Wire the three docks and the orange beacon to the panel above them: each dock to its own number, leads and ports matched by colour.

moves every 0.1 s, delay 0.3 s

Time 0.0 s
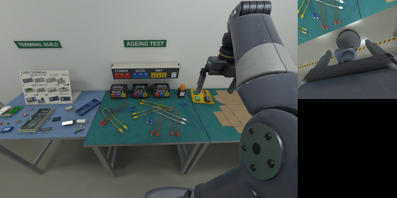C539 R560565338500600501600500497110e537530261 E501540

hold
B503503501
B510510502
R499500501 B519519503
B528528505
B535535507
B540540508
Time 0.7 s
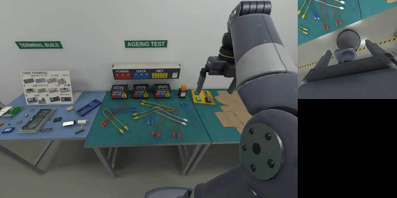C539 R560565338500600501600500498110e538530260 E501540

B543544508
B544545509
B542542508
B538538508
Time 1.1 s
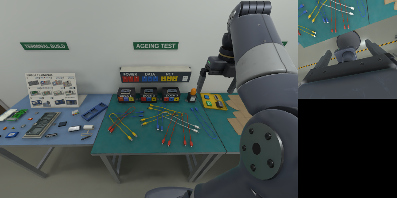C539 R560565338500600501600500497110e540530258 E501540

B531532506
B524524505
B515515503
hold
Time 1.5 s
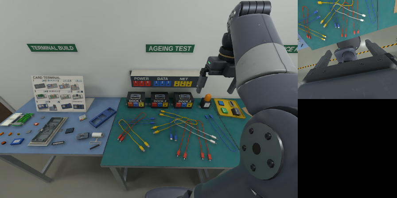C540 R560565338500600501600500497110e539530258 E502540

hold
hold
hold
hold
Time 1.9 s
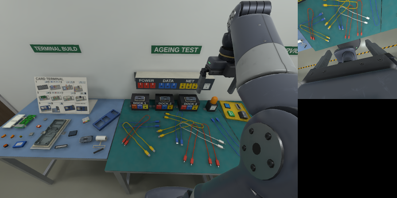C540 R560565338500600501600500497110e538530260 E502540

R500502500
R501507499e500507500
R501510499e500512500
R500509500e500511501
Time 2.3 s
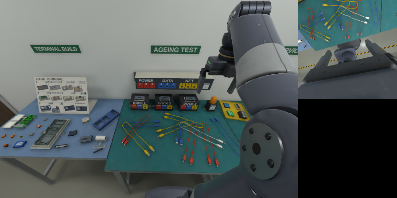C539 R560565338500600501600500497110e537530261 E501540

hold
hold
hold
hold
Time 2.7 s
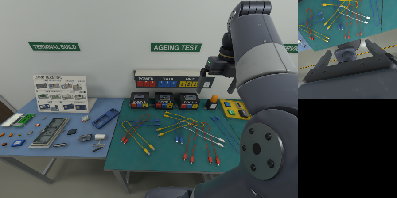C539 R560565338500600501600500497110e537529261 E501540

hold
E491509
E476524
E467533
E472528
hold
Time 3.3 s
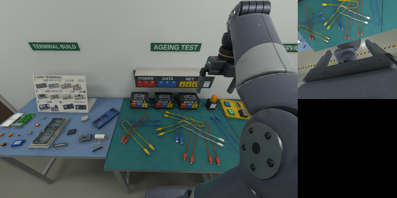C540 R559565339500600501600500498110e537530261 E501540

hold
hold
hold
hold
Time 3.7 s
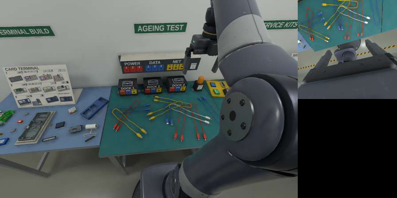C547 R546563346500600501600500510110e533527267 E494547

hold
R504504502501500500460
R508509506501499500460
R514518512502499500460
R519527518503498501460
R523533522504498501460
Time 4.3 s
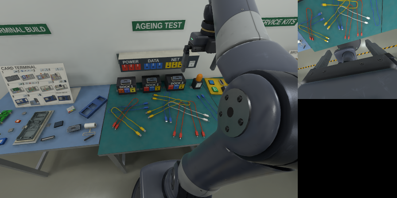C547 R545563347500600501599500511108e533527267 E494547

R526537524504498500460
R527538525504498500460
R527538525505497500466
R527537525505497501500
